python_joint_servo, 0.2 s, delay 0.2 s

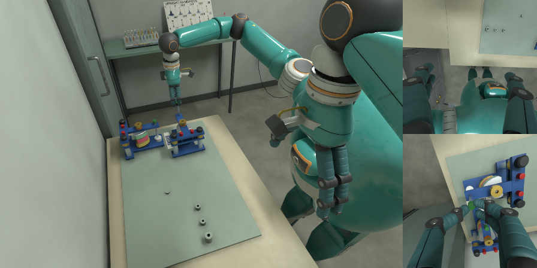R joints 104 103 -84 98 107 -88 -63, 435 -466 182, -1 3 -100, 16 99 2, 7, tips 0 -9 144, 12 14 145, -12 17 146. L joints 128 66 -54 106 -51 115 -7, 343 146 406, 0 0 -100, 0 -100 0, 126, tips 0 75 145, 12 -74 147, -12 -74 147. Torso joints 442. Base. Camera 565 336 707, -21 -72 -66, -95 30 -2
right.servo_j([1.815, 1.791, -1.473, 1.711, 1.872, -1.528, -1.102])
right.gripper.move(0.007)
right.move_thumb(0.000, -0.009, 0.144)
right.move_index(0.012, 0.014, 0.145)
right.move_middle(-0.012, 0.017, 0.146)
left.servo_j([2.236, 1.146, -0.946, 1.854, -0.892, 2.015, -0.114])
left.gripper.move(0.126)
left.move_thumb(0.000, 0.075, 0.145)
left.move_index(0.012, -0.074, 0.147)
left.move_middle(-0.012, -0.074, 0.147)
torso.move(0.442)
base.move(0.000, 0.000, 0.000)

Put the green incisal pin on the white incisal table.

right.servo_j([1.730, 1.780, -1.503, 1.737, 1.846, -1.409, -1.099])
right.gripper.move(0.000)
right.move_thumb(0.000, -0.002, 0.141)
right.move_index(0.012, 0.005, 0.142)
